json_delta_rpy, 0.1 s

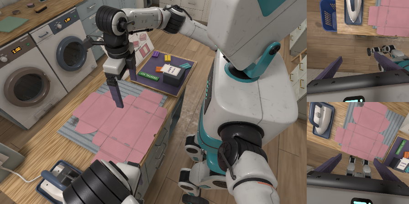R 434 73 336, 0 0 -100, 0 -100 0, 128. L 297 424 310, 0 0 -100, 0 -100 0, 128. Base. Camera 220 438 791, 18 -58 -79, -96 -27 -2

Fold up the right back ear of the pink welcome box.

{"base": {"forward": 1.8, "left": 0.0, "turn_left": -1.8}}
